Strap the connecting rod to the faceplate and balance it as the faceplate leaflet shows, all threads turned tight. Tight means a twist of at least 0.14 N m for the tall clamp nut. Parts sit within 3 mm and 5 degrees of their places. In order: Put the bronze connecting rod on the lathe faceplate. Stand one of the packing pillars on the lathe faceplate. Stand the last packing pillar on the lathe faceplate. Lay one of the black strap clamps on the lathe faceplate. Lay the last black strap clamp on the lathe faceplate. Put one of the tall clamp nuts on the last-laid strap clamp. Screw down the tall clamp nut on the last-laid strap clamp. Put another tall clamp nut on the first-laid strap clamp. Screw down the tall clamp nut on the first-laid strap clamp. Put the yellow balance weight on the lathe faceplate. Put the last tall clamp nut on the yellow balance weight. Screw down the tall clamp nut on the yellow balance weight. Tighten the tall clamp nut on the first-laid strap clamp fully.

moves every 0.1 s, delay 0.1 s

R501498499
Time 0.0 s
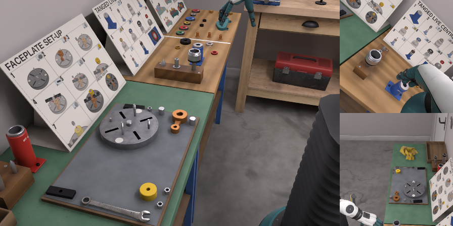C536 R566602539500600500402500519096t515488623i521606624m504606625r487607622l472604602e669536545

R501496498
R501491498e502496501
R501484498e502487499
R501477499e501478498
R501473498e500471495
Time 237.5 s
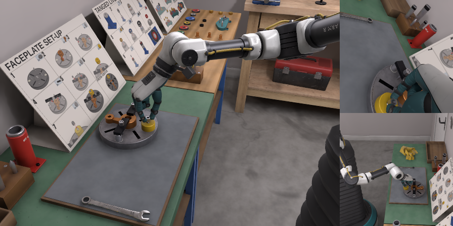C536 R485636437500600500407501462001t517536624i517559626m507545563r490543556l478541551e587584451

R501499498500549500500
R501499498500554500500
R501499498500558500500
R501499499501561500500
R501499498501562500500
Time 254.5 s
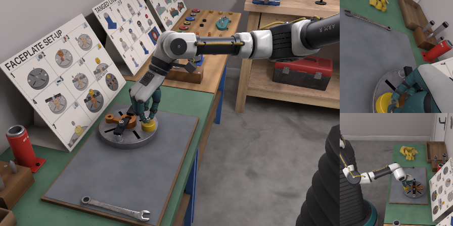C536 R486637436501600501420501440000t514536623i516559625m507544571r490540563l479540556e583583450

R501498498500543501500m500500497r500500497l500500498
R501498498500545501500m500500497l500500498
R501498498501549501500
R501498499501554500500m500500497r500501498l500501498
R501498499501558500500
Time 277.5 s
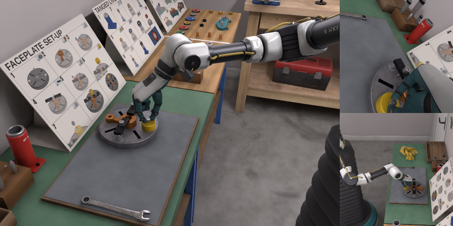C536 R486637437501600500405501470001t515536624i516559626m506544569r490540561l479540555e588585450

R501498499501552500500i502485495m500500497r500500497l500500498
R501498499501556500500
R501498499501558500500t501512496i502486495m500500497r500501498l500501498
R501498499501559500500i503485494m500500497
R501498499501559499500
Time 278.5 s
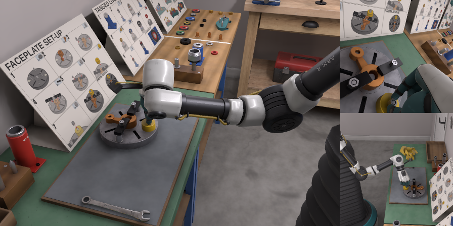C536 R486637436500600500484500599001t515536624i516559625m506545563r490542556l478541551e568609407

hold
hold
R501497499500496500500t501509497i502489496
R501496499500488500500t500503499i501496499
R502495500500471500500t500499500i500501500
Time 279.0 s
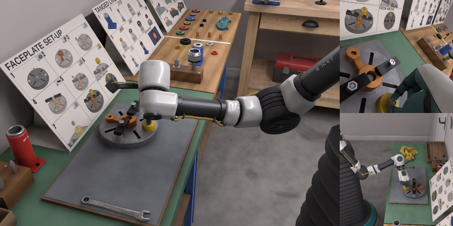C536 R486637436500600501486500599001t515536624i516559625m506545563r490543556l478541551e567609406

R502496500500455500500t500497500i500503500
R502497500500444500500t500496500i499504500
R501498500499442500500
R501498499499442500500t500498500
R501498498499442500500t500498500m500500503r500498503l500499501
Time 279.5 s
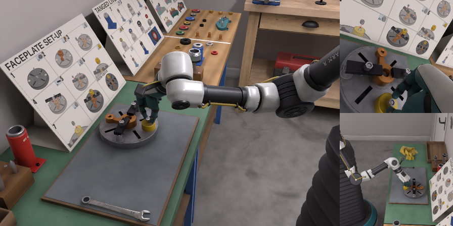C536 R486636437501600501420500560008t515531624i515563626m506545563r490543556l478541551e586604430

R501498498499444500500m500498507r500498506l500498505
R500498498499447500500m500497506r500499505l500499504
R500498499499451501500m500499506r500500503l501499506
R499498499499454501500m500501504r500500502
R499498500499458500500m500501504r500500502l501499504
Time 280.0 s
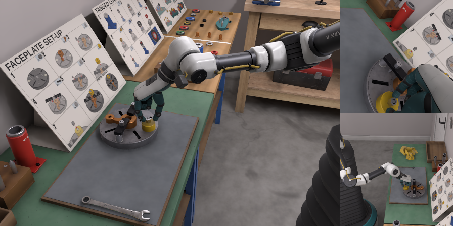C536 R486637436501600502401501485009t515530624i515564626m507543570r490541561l478540555e590588449

R499498500499458499500r500500502l500500502
R500498500499458499500r500500502
R500498499499456500500m500500501r500500502
R500498499499453500500r500500502
R500498498499452500500
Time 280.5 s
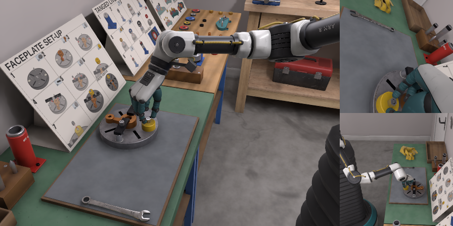C536 R486637437500600501439501420009t515530624i515564626m507544574r490541565l478539559e575585445

R500498497499466500500
R501498497500484500500
hold
hold
hold
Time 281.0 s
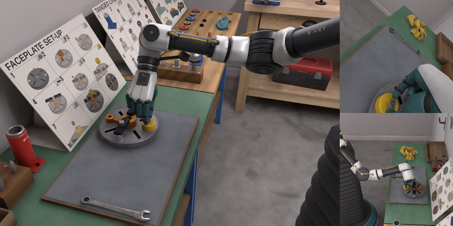C536 R485637436500600500474500404009t515530624i515564626m507544574r490541566l478539559e565586439

R501499500
Rt500504500i501493500
hold
R501500499500501500500t500504500i501493499
R501500500500504500500t500504500i500498499
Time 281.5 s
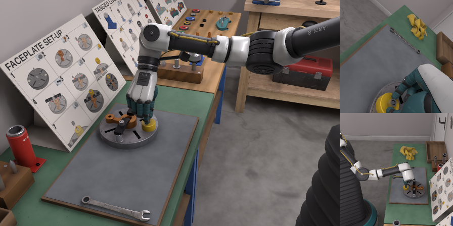C536 R486637437500600500473500404005t515532624i515561626m507544574r490541566l478539559e565586439

R502500500500507500500t500502499i501493498
R501499501500514500500t501508498i502489497m500500498r500500498l501500498
R501499500501522500500t501512496i503483495m500500497r500500497
R502499501501533500500t502513496i503483494m500500497l501500497
R503499501501541500500m500500497r500500497
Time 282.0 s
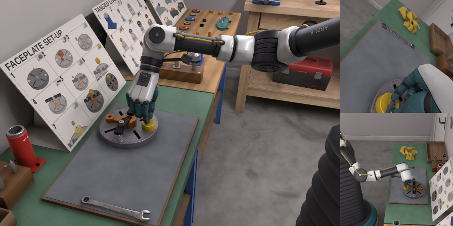C536 R485637437501600501453501412002t515534624i516558626m507544572r490541564l479539558e574586444

R503499501500544500500m500500497r500500497l500500498
R502499500500543501500m500500497l500500498
R502499500500542501500m500500497r500500497l500500498
R502499500500542501500
R502499499501543500500t504511496m500500497r500501497l500501498
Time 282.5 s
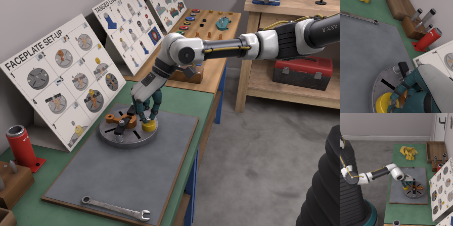C536 R486637437501600500408501462000t514536624i517558626m507544567r490540560l479539554e588584451

R502498499501539500500
R501498499501532500500m500500497l500501498
R501498500501525500500m500501498r499501498
R502498500501522500500
R502498500501522500500t505511496m500501499l500501499
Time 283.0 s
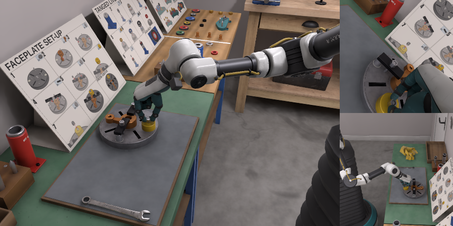C536 R486637437500600500401500515001t514535623i517558626m507544563r490542557l478541552e590595442

R502498499500521500500
R502498499500517500500
hold
hold
Rt506511497r500501500
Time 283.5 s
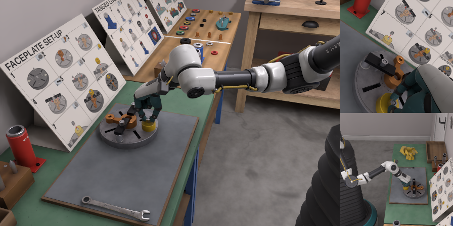C536 R486637437500600500408500538001t514535623i517558626m507545563r490542556l478542551e588601436

hold
Rt505508498i501489496
R501497499501495500500t501502499i500497499
R501496499500489500500t500499500i500501500r500499500
R501496500500479500500t500497500i500503500
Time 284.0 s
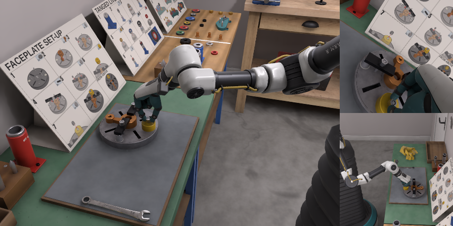C536 R486637437500600500406500535003t514534623i517559626m507545563r490543556l478542551e589599438

R501497500500474500500t500496500i500504500
R501500500500481500500
R500502499500491500500t500499500i500503500m500500501
Ri499502499m500499505r500498503l500499501
Rt501500501m500499507r500499506l501498505
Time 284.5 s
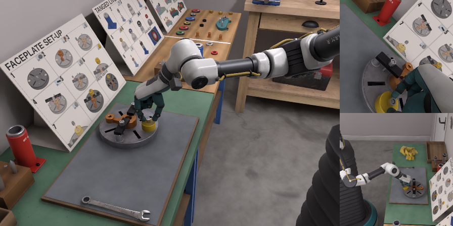C536 R486637437500600500400500510008t514531623i517563626m507545563r490542556l478542551e590593444

Ri499502500
R500499499i499502500m500500502
Rl500500501
hold
Ri499501501
R500499499
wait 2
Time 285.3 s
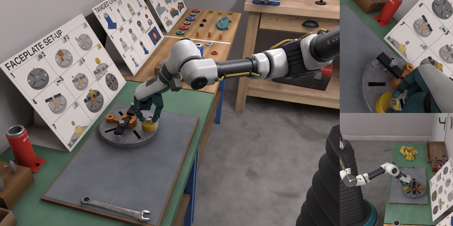C536 R486637437500600500400500509009t515531624i515564626m507544569r490541562l478540556e590593444

Rt500501500i499499500m499500504r500500503l501500503
R500500500500502500500t500505500i500494500m499500505r500500504l501499504
R500501500500504500500i501494500
Rt500505500i501493500m500500502l500500501
R501501499500502499500t501500500i501493500
Rt500500499i501492499
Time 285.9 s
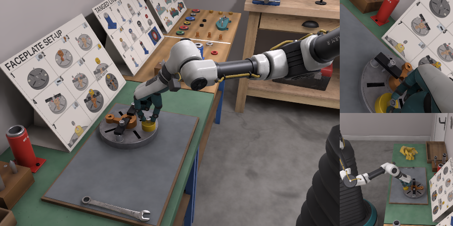C536 R486637437499600500401499513003t515534625i516559626m506544574r490541566l479539560e590594443

R501502499500501499500t501508498i502490497
R501502498500506499500t502523492i504478490m500500497r500500498l500500498
R502501498500512499500t504535484i506468482r500500497l501500497
R502501498500516499500t505538481i507466480m500500497
R502501498500517500500i507465480m500500497r500500497l501501497
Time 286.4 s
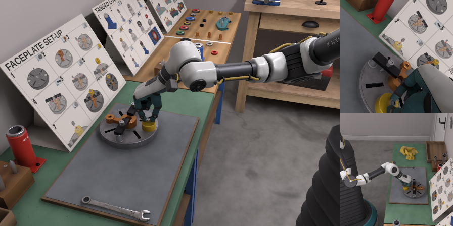C536 R485637437500600500403500522000t514535624i517556626m506544572r490541564l479539557e589597440

R501501498500517500500m500500497r500500497
R502501499500517499500t508536482i507466480m500500497l500500498
R502501499500516499500m500500497r500500497l500500498
R502501499500514499500
R502501499500513499500t512536482m500500497r500501497l500501498
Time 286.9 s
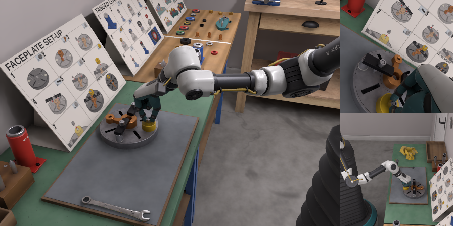C536 R485637437499600500412500547000t510536624i517556626m506544567r490540560l479540554e587603432

R502501499500513499500
R502501499500513499500m500500497r500501498l500501498
R502501499500512499500
R502500499501508499500
Rt516536482i506468482m500501499r499501499l500501499
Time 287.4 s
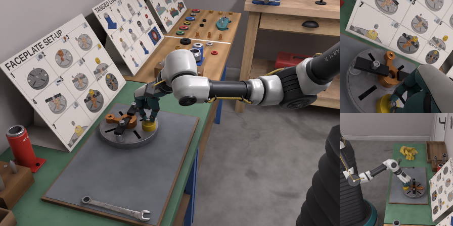C536 R485637437499600500422500563000t508536623i517555625m506544564r490542557l478541551e584607426

hold
hold
R503500499500503499500t518536482r500501499
R503500499500506499500
R502501499500508499500
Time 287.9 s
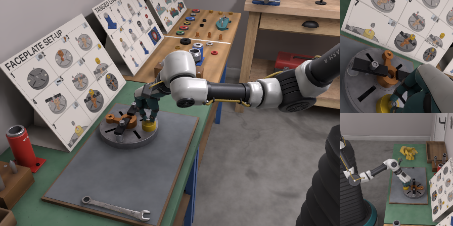C536 R485637437500600500424500565000t508536623i517555625m506545563r490542556l478542550e583607425

R502501499500508499500t519536481
R503500499500506500500
hold
Rt520537481
hold
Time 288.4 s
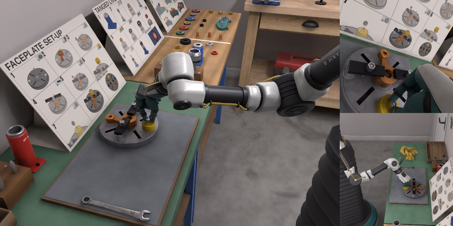C536 R485637437499600500430499572000t508536623i517555625m506545563r490543555l478542550e582608422

Rt521537480
R502501499500502499500
R502501498500506499500
R502500498500509499500
R502501498500511499500
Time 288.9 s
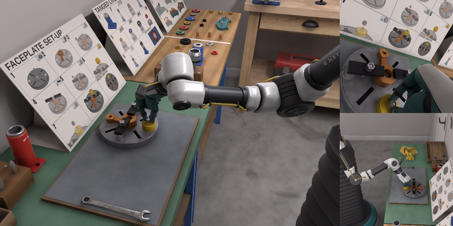C536 R485637437500600500433499575000t509536624i517555625m506545563r490543555l478542550e581609420

R502501498500509499500
hold
hold
hold
R502498499t512520493i502483493
R502497499t499500500i500499500
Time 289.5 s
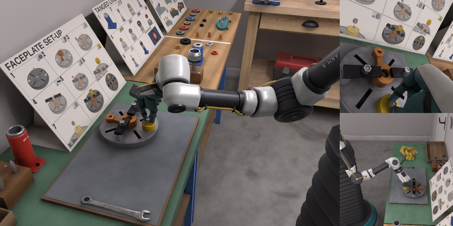C536 R485637437500600501440499580000t509536624i517555626m506545563r490543555l478542550e579610418

Rt500498500i500502500
R501497499500499500500t500496500i499504500
R502497499500496500500t503493500i498507499m500499503r500499502l500499501
R502497499500490500500t506493500i498507499m500499505r500498506l501498505
R501498500500478500500t505497500m500497506r500499504l500499504
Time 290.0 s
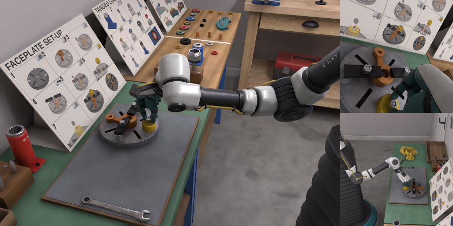C536 R486637436500600500438500578008t509530624i516562625m506544564r490542557l478541551e580609420

R500498500499466500500t504500500i499501500m500499506r500497504l501499506
R500498500499459500500m500500505r500499505
R501498499499459500500m500501504l501499504
R501500498500472501500t501501501r500501503
R501501498500486501500m500500502r500500502
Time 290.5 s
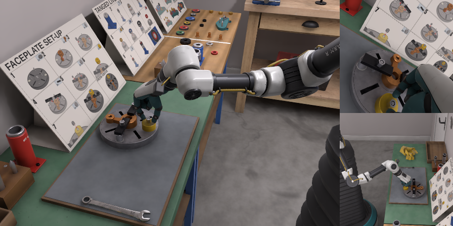C536 R486637437501600500408501539010t514529624i515565625m506543572r490540564l479540558e588601435

Rr500500501l500500501
R500500499
hold
hold
R501501499500504500500t500501499i500496500
